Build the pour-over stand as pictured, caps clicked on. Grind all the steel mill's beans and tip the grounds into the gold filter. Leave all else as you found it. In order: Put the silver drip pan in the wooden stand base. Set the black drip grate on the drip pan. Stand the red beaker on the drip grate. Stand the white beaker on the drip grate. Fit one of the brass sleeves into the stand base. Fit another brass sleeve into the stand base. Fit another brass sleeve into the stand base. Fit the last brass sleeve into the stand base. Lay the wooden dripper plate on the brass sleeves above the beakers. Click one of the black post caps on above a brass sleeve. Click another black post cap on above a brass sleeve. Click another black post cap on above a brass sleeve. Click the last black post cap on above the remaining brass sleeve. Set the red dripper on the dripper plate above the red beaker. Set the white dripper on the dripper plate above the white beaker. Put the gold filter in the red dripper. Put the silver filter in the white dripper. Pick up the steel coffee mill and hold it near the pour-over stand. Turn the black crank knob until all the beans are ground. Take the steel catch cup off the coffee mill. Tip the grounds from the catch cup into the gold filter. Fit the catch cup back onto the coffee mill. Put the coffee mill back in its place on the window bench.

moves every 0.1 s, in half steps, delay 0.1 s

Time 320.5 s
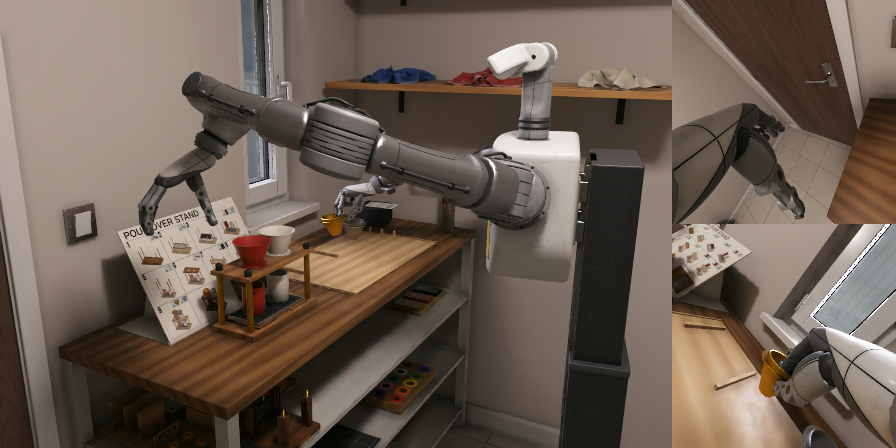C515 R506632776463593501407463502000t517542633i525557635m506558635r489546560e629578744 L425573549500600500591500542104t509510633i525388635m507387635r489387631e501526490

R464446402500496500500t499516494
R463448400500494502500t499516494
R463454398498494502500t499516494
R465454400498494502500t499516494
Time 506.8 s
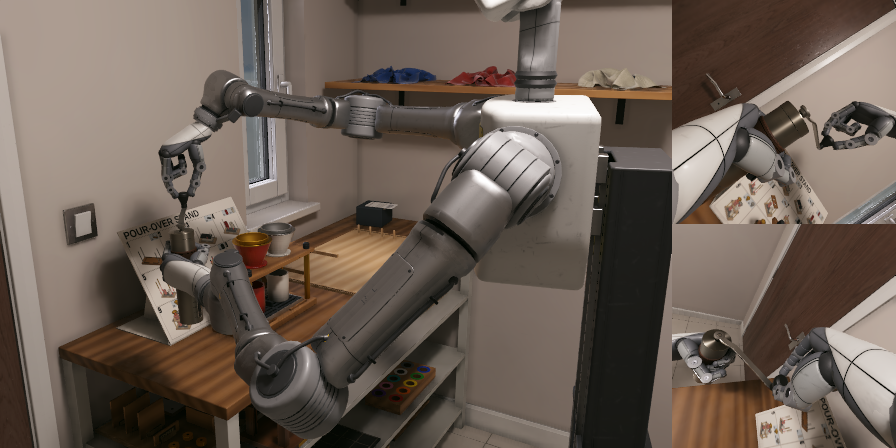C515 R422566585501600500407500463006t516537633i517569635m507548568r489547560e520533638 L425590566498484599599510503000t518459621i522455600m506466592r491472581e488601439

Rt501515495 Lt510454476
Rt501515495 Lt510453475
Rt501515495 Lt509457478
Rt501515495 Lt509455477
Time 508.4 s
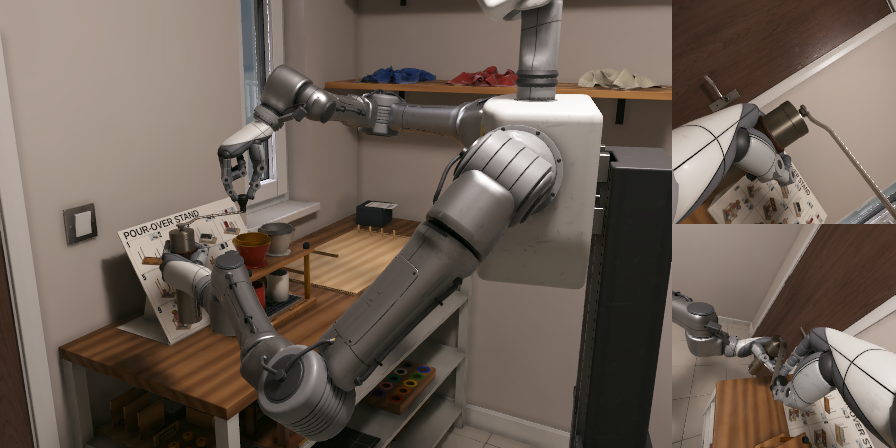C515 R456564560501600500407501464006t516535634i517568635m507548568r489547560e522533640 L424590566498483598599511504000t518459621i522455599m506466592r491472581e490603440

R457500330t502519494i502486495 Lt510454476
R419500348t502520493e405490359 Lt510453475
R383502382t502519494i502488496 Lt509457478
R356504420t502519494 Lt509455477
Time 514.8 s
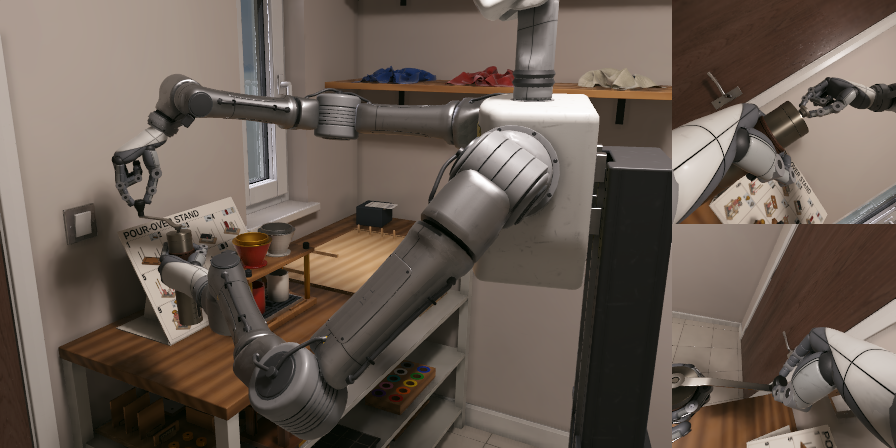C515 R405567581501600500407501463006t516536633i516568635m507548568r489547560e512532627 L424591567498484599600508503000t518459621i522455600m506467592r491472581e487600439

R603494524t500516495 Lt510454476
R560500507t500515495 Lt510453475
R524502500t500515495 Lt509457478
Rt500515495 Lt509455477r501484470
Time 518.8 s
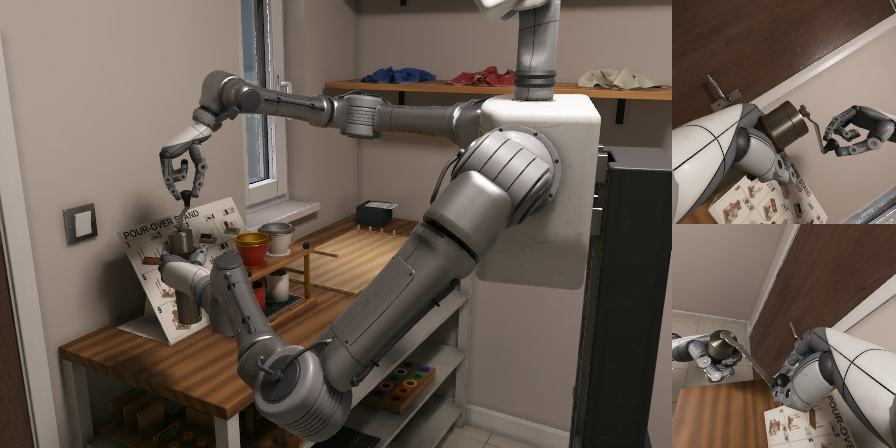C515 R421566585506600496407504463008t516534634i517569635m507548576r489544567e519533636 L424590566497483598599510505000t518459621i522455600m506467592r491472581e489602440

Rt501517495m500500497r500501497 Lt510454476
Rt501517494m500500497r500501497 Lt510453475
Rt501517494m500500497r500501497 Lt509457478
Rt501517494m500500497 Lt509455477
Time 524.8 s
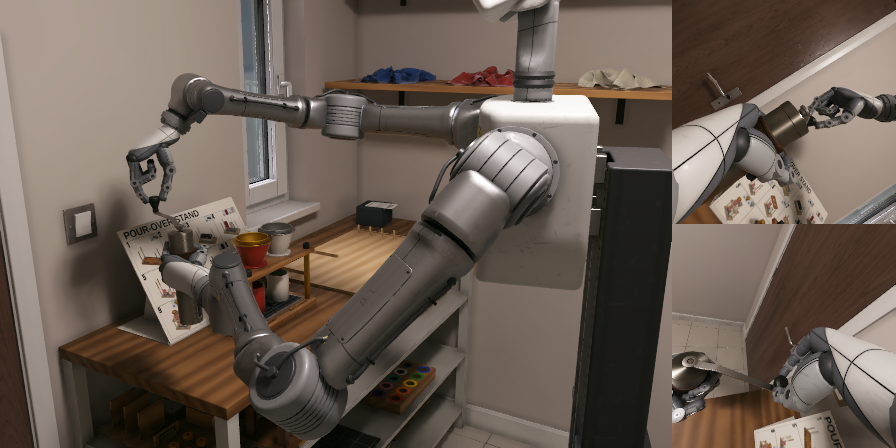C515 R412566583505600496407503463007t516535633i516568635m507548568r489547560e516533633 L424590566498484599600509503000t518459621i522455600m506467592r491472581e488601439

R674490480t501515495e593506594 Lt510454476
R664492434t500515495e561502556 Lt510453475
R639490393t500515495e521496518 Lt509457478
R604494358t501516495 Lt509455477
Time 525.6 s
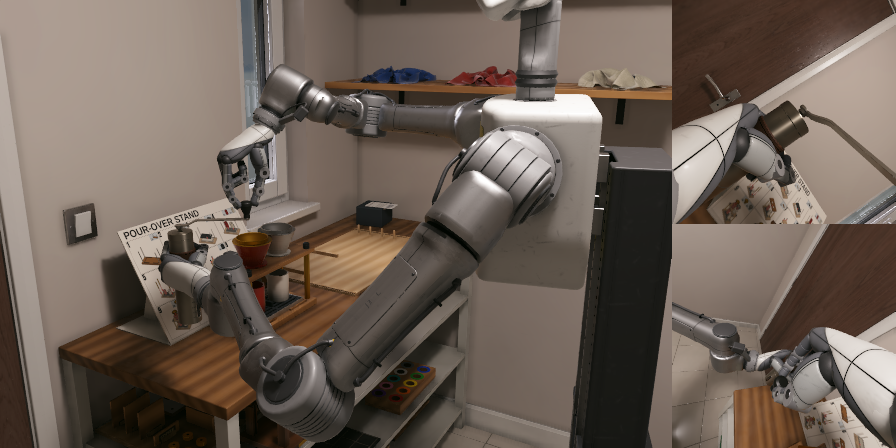C515 R455564543506600496407504463008t516534634i517567635m507548568r489547560e513532628 L424590566498482598599510504000t518459621i522455599m506467592r491472581e489602440

R395500368t501518495i502484495 Lt510454476
R364504405t501519494 Lt510453475m500490465
R343506446t501519494e451490378 Lt509457478
R334508495t501519494e466490392 Lt509455477
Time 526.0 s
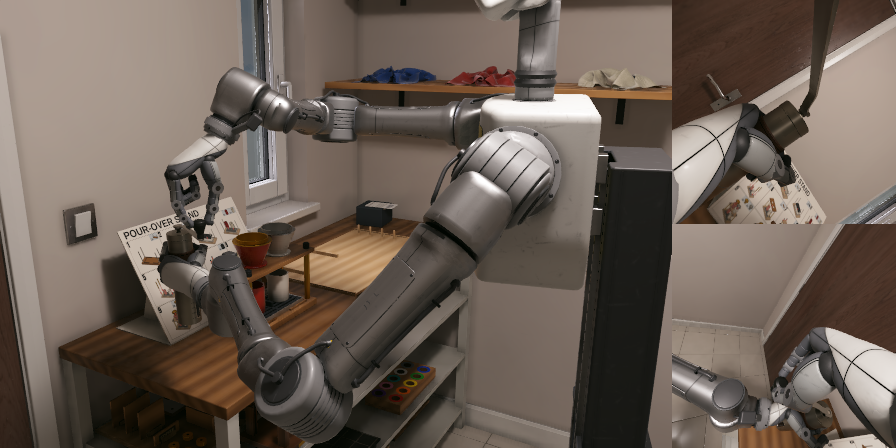C515 R435564520508600497407506463008t516533634i517566635m507548568r489547560e500531606 L424590566498482598599509504000t518459621i522455599m506467592r491472581e489602440

R343508537t501519494e479492401 Lt510454476
R367508574t501519494e487494425 Lt510453475
R390506594t501519494i502486495 Lt509457478
R422504606t501519494 Lt509455477
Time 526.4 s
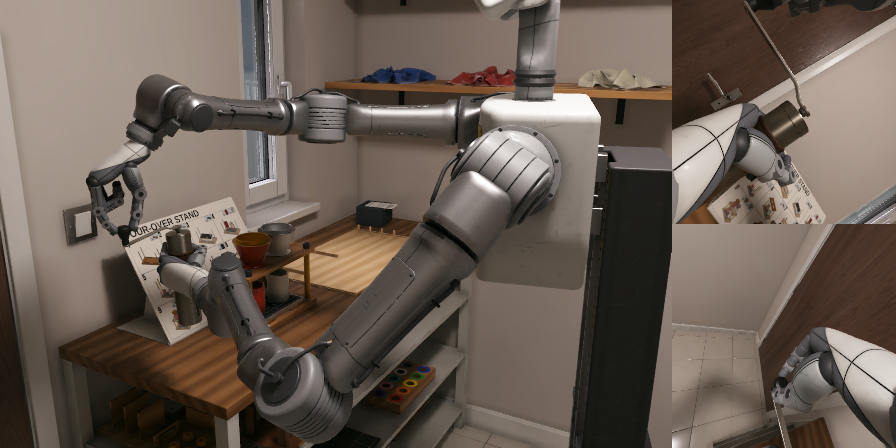C515 R400567526509600496407507463008t516533634i517566635m507548568r489547560e495527582 L424590566498482598600508503000t518459621i522455600m506467592r491472581e489602440

R453502607t501519494 Lt510454476
R470502612t501519493 Lt510453475
R490504614500500502500t501519494 Lt509457478
R514502618t501519494e508524568 Lt509455477
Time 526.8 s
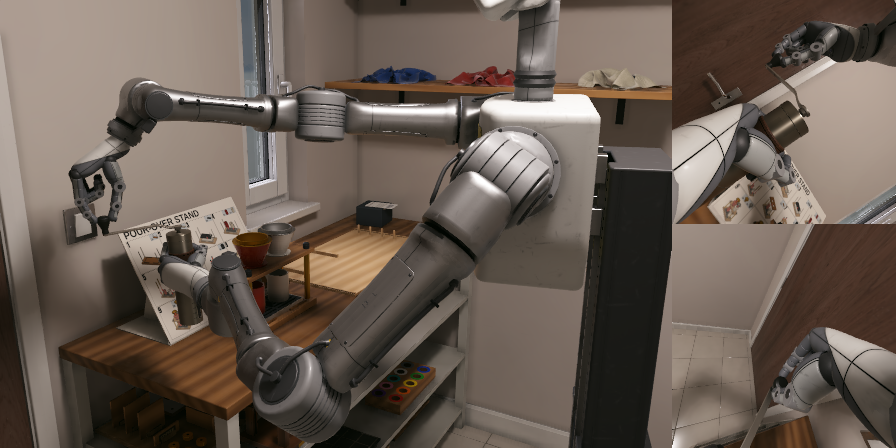C515 R389567548507600496407505463008t516533634i517565635m507548568r489547560e494526580 L424590566498482598600508503000t518459621i522455600m506467592r491472581e488601440

R533500626t501519494 Lt510454476
R557500624t501519494 Lt510453475
R585498615t501519494 Lt509457478
R610494601t501518494 Lt509455477
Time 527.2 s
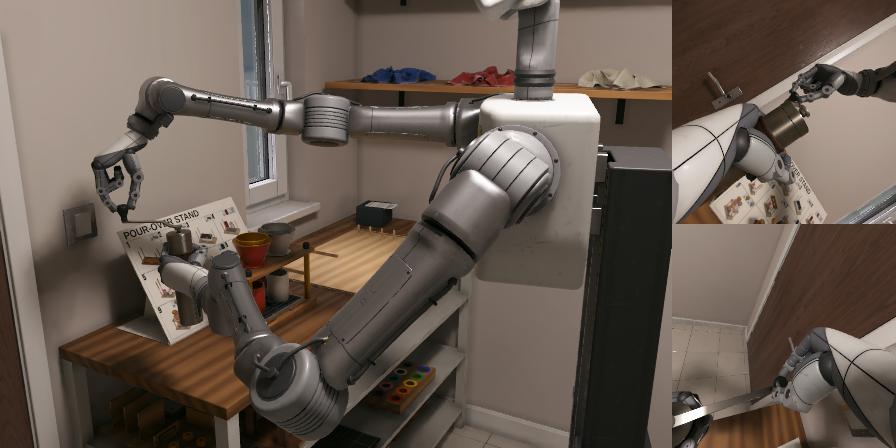C515 R393568569507600496407505463008t516534634i517566635m507548568r489547560e499532601 L424591566498483599600508503000t518459621i522455600m506467592r491472581e488600439

R637492575t501518494i503484495 Lt510454476
R660490547t501517495 Lt510453475
R672490504t501517495 Lt509457478
R671490463t501517494 Lt509455477
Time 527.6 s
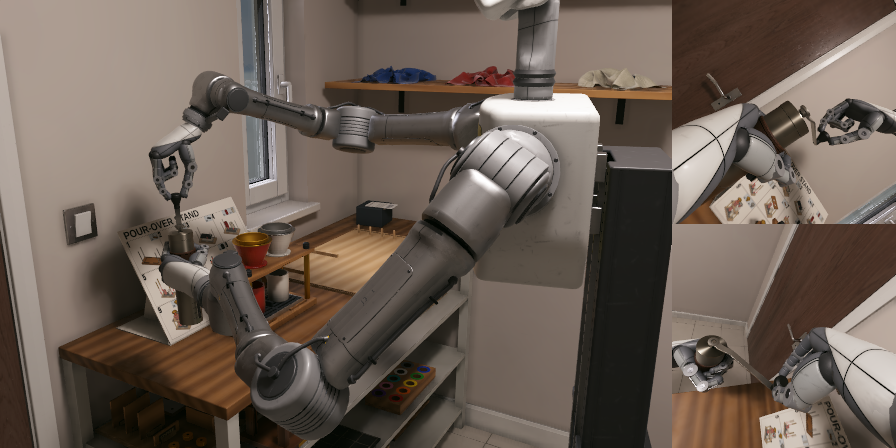C515 R424566585505600496407503463007t516535634i518568635m507548568r489547560e522542638 L424590566498484599599510503000t518459621i522455600m506467592r491472581e488601439

R653492415t501517494i502483494 Lt510454477
R629492379501500496500t501517494 Lt510454475
R590494347t501517494 Lt509457478
R551496326t501517494 Lt509455477
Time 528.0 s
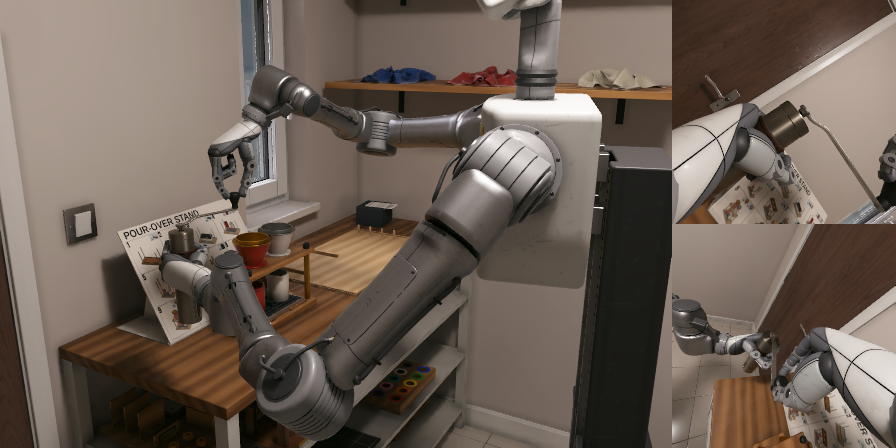C515 R453564567504600496407503464007t516535634i517567635m507548568r489547560e525545641 L424590566498483599599511504000t518459621i522455599m506467592r491472581e489602440

R501496323t501518494i502484495 Lt510455477
R459498330t501518494 Lt510454475m499490465
R416500353t501518494i502485495 Lt509457478
R383502380t500513496i501490497 Lt509456478
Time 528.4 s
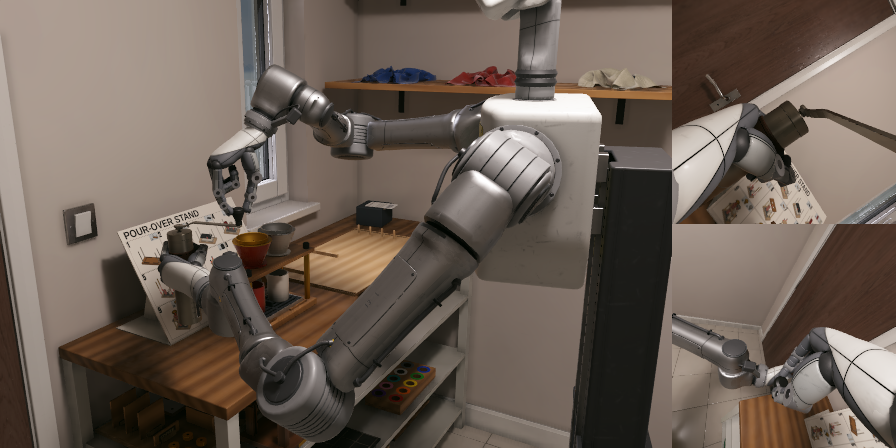C515 R452563536507600497407505463007t516534634i517566635m507548568r489547560e509543622 L424590566498482598599510504000t518459621i522455599m506467592r491472581e489602440

R355506424498500502500t501515496i502489497 Lt510455477
R338508463t501517495i502487496 Lt510454475
R341510513t501519494i502485495e475466410 Lt509457479
R351510549t501519494e481452422 Lt509456478
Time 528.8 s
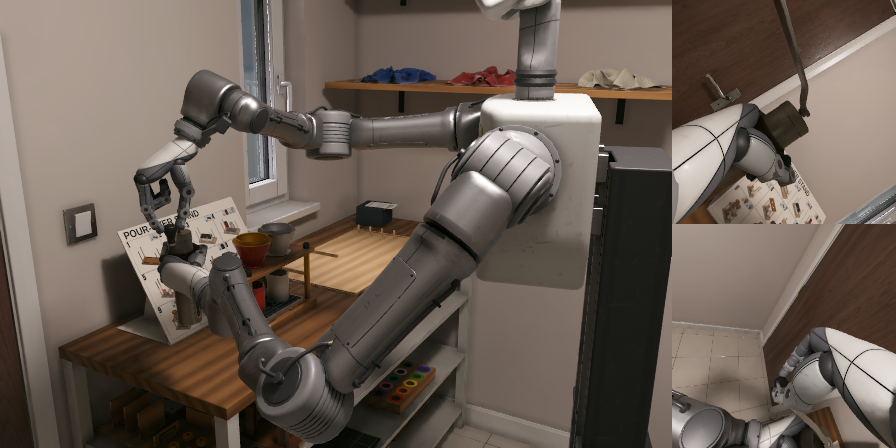C515 R419565517509600497407507463008t516533634i517566635m507548568r489547560e496535590 L424590565498482598600509504000t518458621i522455599m506467592r491472581e489602440

R380506580t501519494e490452441 Lt510455477e490490500
R409502600t501519494e494470452 Lt510453475
R428502609t501519494e495476446 Lt509457478
R452504636t501519494 Lt509455477
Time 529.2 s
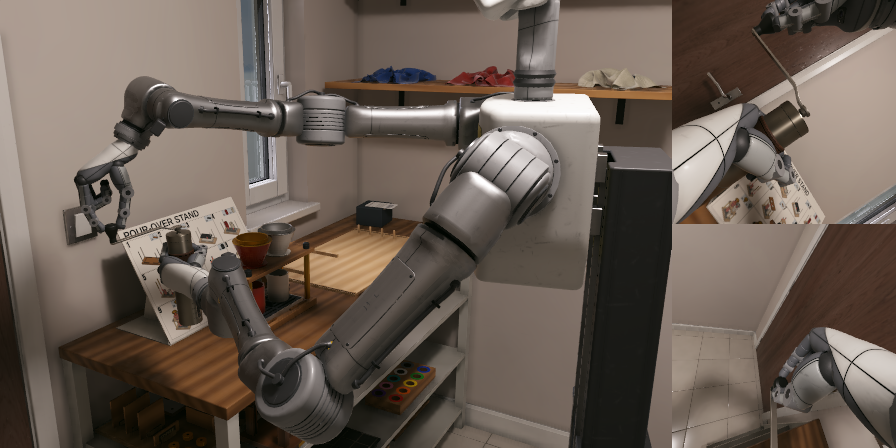C515 R396567530508600496407506463007t516533634i517566635m507548568r489547560e495528581 L424590566498481598600508503000t518459621i522455600m506467592r491472581e489602440

R478504657t501519494 Lt510454476
R511504654t501519494 Lt510453475
R539502633t501518494 Lt509457478
R556498618t501519494 Lt509455477
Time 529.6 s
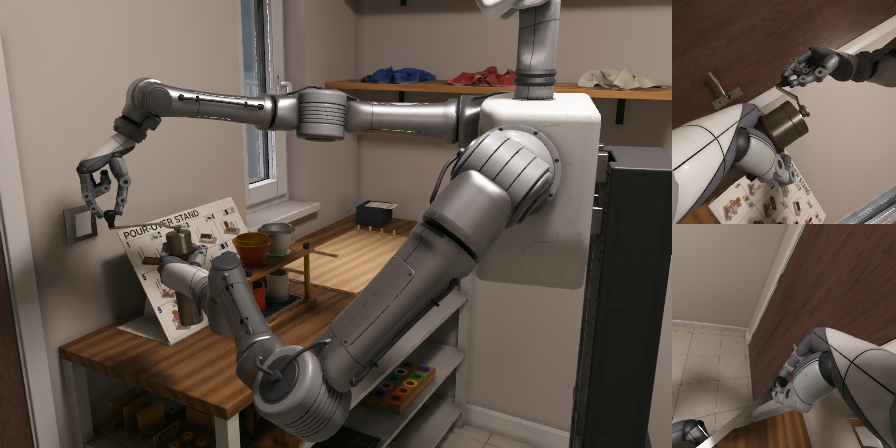C515 R390568561507600496407505463007t516534634i517566635m507548568r489547560e497529596 L424591566498483598600507503000t518459621i522455600m506467592r491472580e488601440

R584496602t501518494i503484495 Lt510454476
R610494589t501518494 Lt510453475
R624494571t501517494 Lt509457478
R617496539t500517494i502483494 Lt509455477
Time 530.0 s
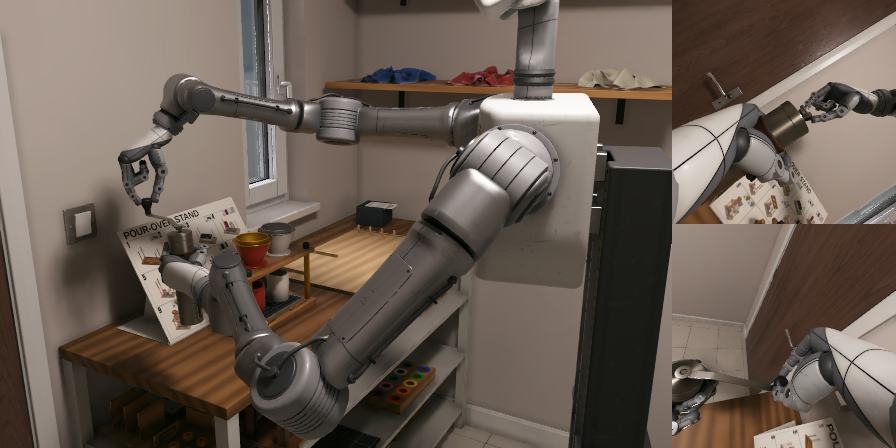C515 R407567581505600496407503463007t516535634i517567635m507548568r489547560e511536626 L424591566498484599600509504000t518459621i522455600m506467592r491472580e488601439

R591498516t500516494 Lt510454477
R548502502t500516494 Lt510453475
R517502497t501517494 Lt509457478
Rt501517495 Lt509455477
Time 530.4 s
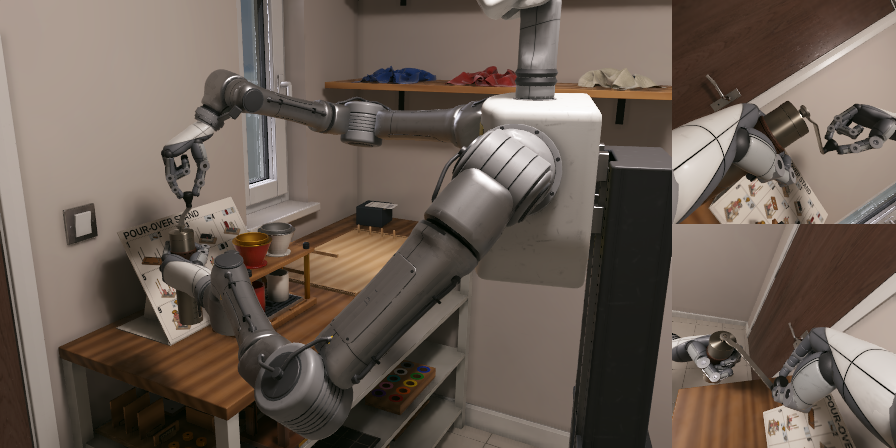C515 R422566585505600496407503463007t516535633i517567635m507548568r489547560e518537635 L425590566498484599599510504000t518459621i522455600m506467592r491472581e489601439

Rt501517495 Lt510454476m500489465
Rt500517495 Lt510453475
R510502500t500517494 Lt509457478
Rt500517494 Lt509455478
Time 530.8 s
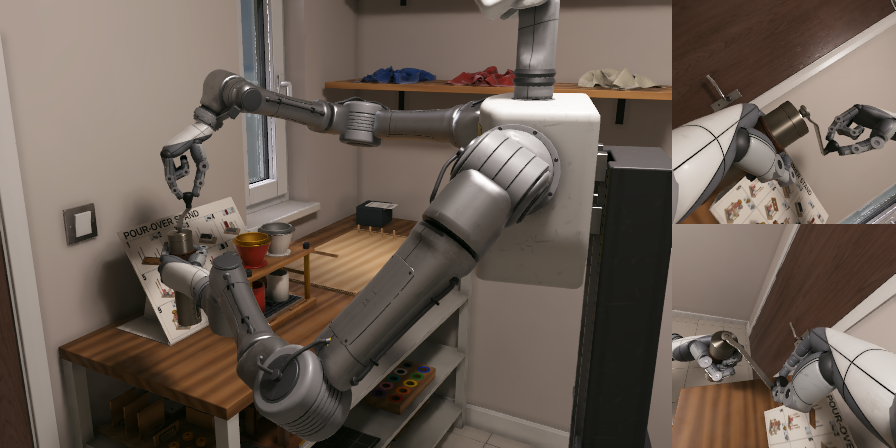C515 R421566584506600496407504463007t516534634i517567635m507548568r489547560e518537635 L424590566498484599599510504000t518459621i522455600m506467592r491472581e489601439

Rt500517494 Lt510454477
Rt500517495 Lt510453475
R512502500t500517495 Lt509456478
R544500502t500517494 Lt510455477
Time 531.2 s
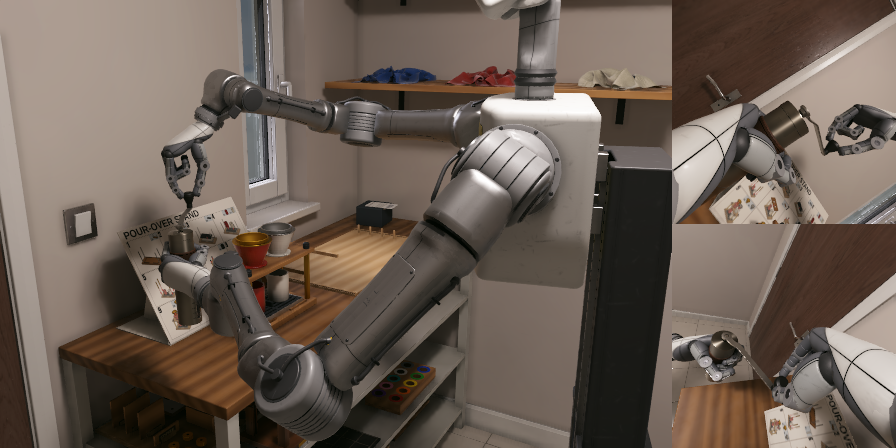C515 R421566584506600496407504463007t516534634i517567635m507548568r489547560e518537635 L424590566498484599599510504000t518459622i522455600m506467592r491472581e489601439

R581498500t500517494 Lt510454476
R623494473t500517494 Lt510453475
R645490436t500517494 Lt509456478
R633490390t500517494e514500513 Lt509455477
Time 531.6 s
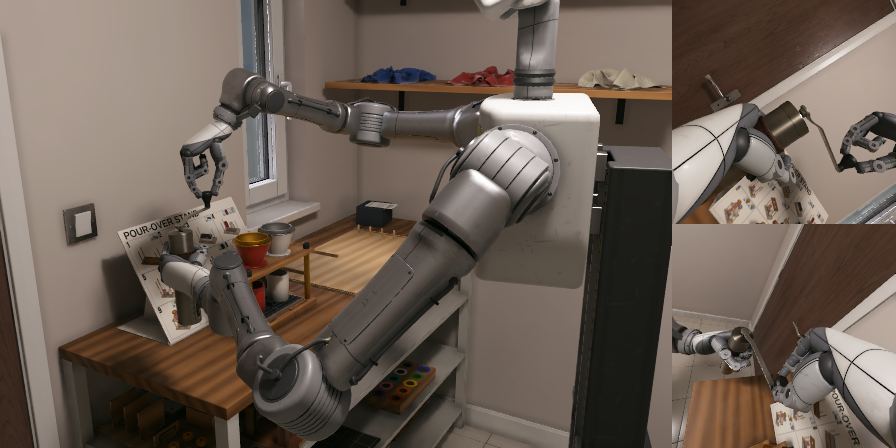C515 R439565581505600496407503463007t516535633i517567635m507548568r489547560e529539645 L424590566498484599599511504000t518459621i522455600m506467592r491472581e489601440

R601492355t500517495 Lt510454476
R552494332t500517495 Lt510453475
R507498323t500517495 Lt509457478
R461500331t500519494i503485495 Lt509455477
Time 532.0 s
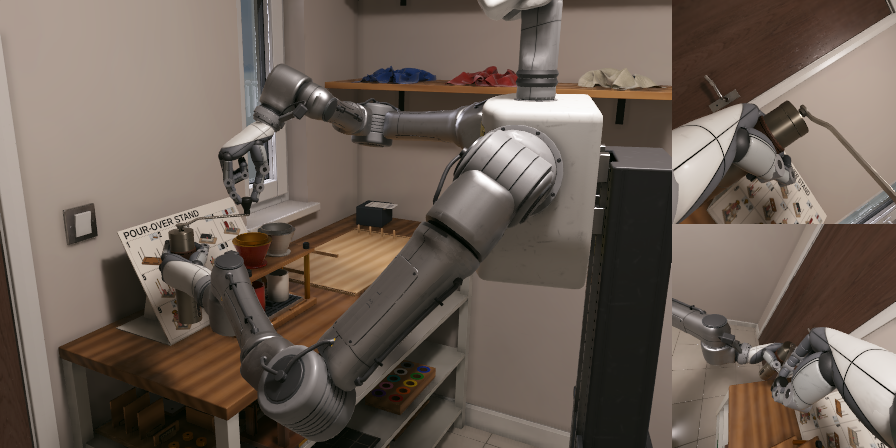C515 R456563556506600496407504463007t516533634i517566635m507548568r489547560e522539639 L424590566498483598599511504000t518459621i522455599m506467592r491472581e489602440

R424500346t500519494i502487496 Lt510454477
R387502379t500519494 Lt510453475
R359506414t500519494 Lt509457478
R338508461t500520493 Lt509455477
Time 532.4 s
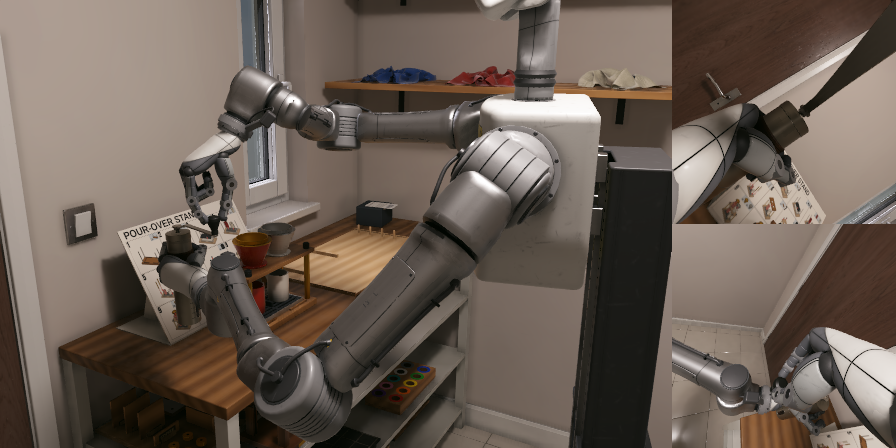C515 R441564524508600497407506463008t516533634i517565635m507548568r489547560e503536611 L423590566499482598600509503000t518459621i522455600m506467592r491472581e489602440

R335510505t500520493i502486495 Lt510454476
R351510551t500519494e482480418 Lt510453475
R372510579t500519494e487466427 Lt509457478e494496501
R404506593t500518494e492468442 Lt509455477
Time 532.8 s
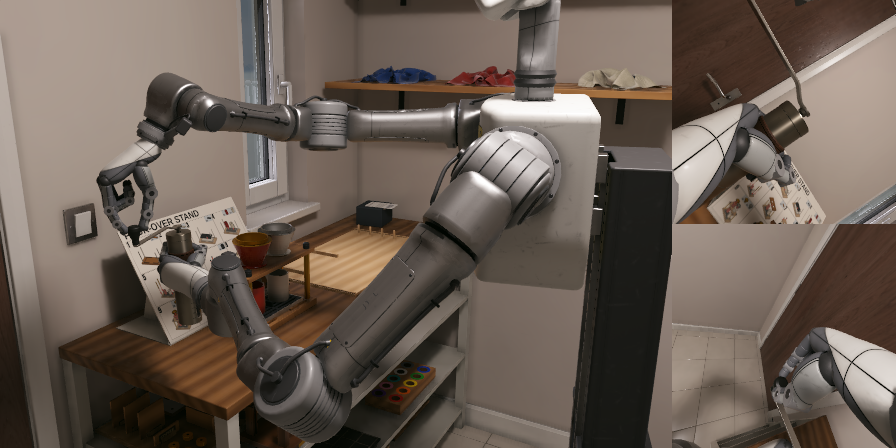C515 R404566523509600496407507463007t516534634i517566635m507548568r489547560e495529584 L424590566498482598600509503000t518459621i522455600m506467592r491472581e489602440

R441502591t500518494e496482465 Lt510454477
R465502585t500518494e498490475 Lt510453475
R471502582t500518494 Lt509457478
R481504594t500518494 Lt509455477
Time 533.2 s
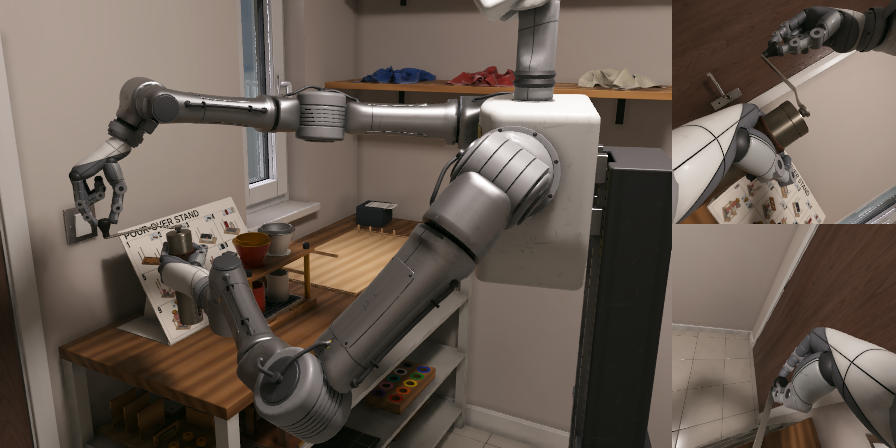C515 R391567538508600496407505463007t516534634i517566635m507548568r489547560e494526580 L424590566498482598600508504000t518459621i522455600m506467592r491472581e489602440

R501502620t500519494 Lt510454476
R522502642t500519494 Lt510453475
R550500641t500519494 Lt509457478m499489465
R572498622t500519494 Lt509455477
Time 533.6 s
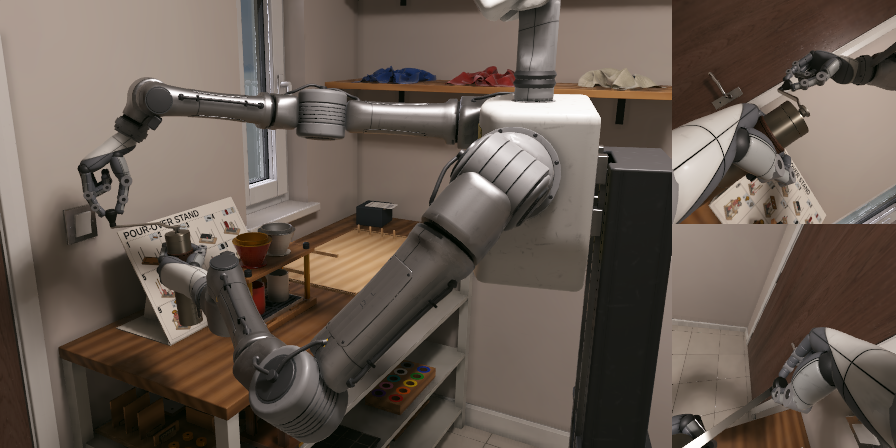C515 R389568560507600496407505463008t516533634i517565635m507548568r489547560e496527589 L423590566499483598600507503000t518459621i522455600m506467592r491472580e487600439

R589494605t500519494 Lt510454477
R617492584t500519494 Lt510453475
R647490567t500519494 Lt509457478
R669490532t500518494i503484495 Lt509455477
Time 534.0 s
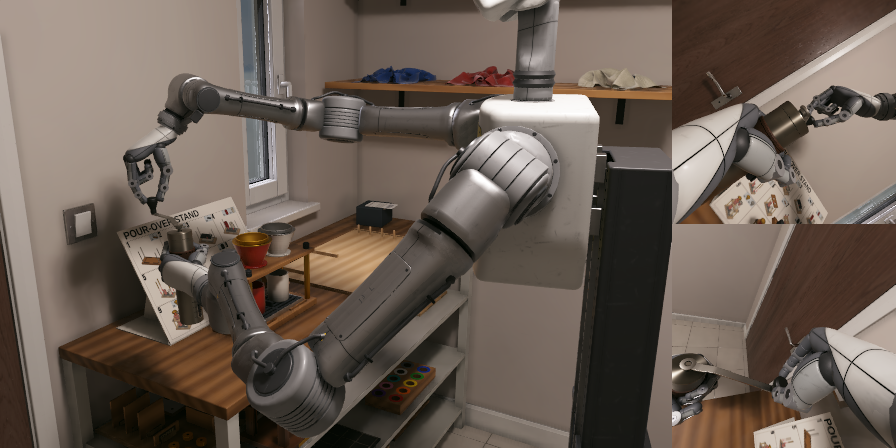C515 R410567583505600496407504463007t516535634i517567635m507548568r489547560e515535631 L424590567499484599600508503000t518459621i522455600m506467592r491472580e487600439

R678490493t499516494 Lt510454476
R667490442t499516494e572506565 Lt510453475
R643490401t499515495e530496526 Lt509457478e506508511
R607492365t499516495i502483494 Lt509455477
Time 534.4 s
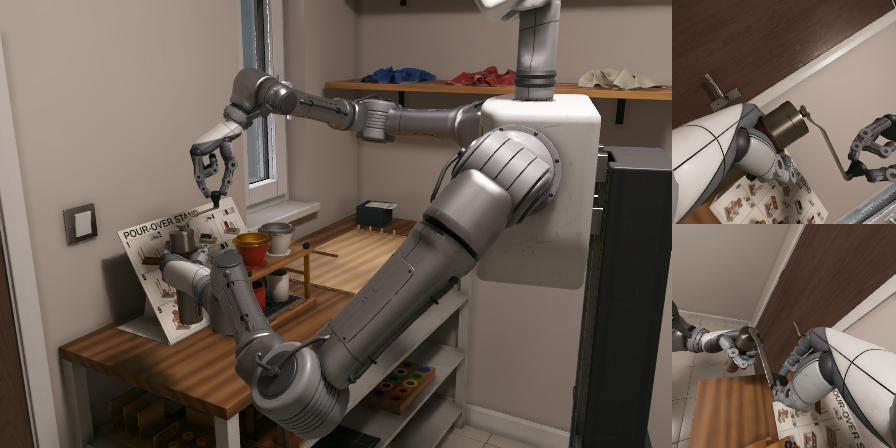C515 R444564578504600496407502464006t516535633i517567635m507548568r489547560e530536646 L424590567498484599599511504000t518459621i522455600m506467592r491472580e489601439

R573496338t499516495 Lt510454477
R525496326t499517494 Lt510453475
R482498324t499518494 Lt509457478
R437500341t499518494i502486495 Lt509455477
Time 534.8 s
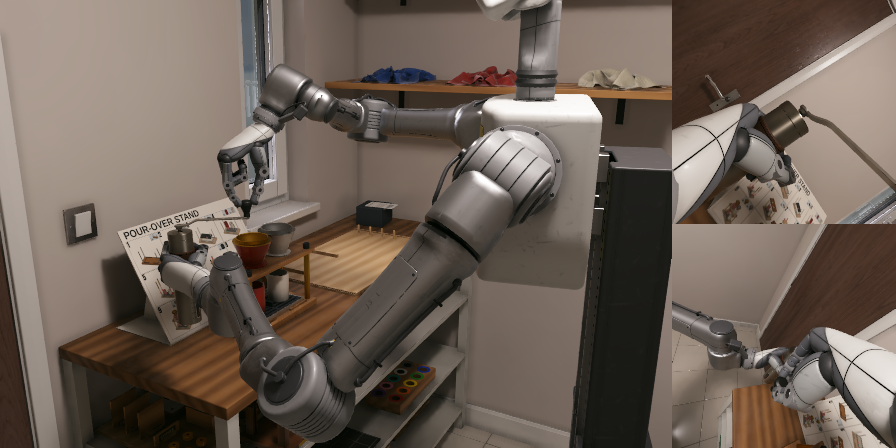C515 R455563546506600496407504463007t516533634i517565635m507548568r489547560e514535629 L424590566498482598599510504000t518459621i522455600m506467592r491472581e489602440

R400502363t499519494i502487496 Lt510454476
R367504401t499518495i502489497 Lt510453475
R346508442t499520494i502487496e451486378 Lt509457478
R335510491t499520494i502486495e466486392 Lt509455477
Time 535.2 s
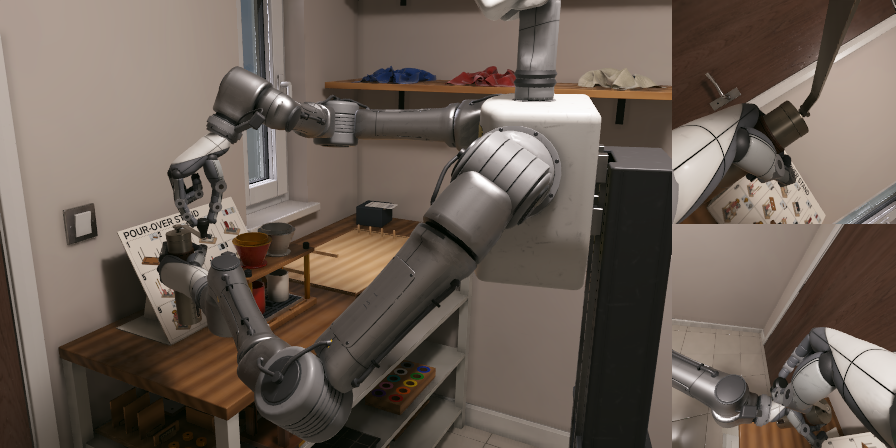C515 R432564519509600497407507463007t516534634i517566635m507548568r489547560e499532601 L424590566499482598600509503000t518459621i522455600m506467592r491472581e489602440

R336510534t499519494e477478402 Lt510454477
R364510569t499518494e485480424 Lt510453475m500489465e492492501
R392506593t499518494e489486433 Lt509457478
R419506599t499518494e491490435 Lt509455477
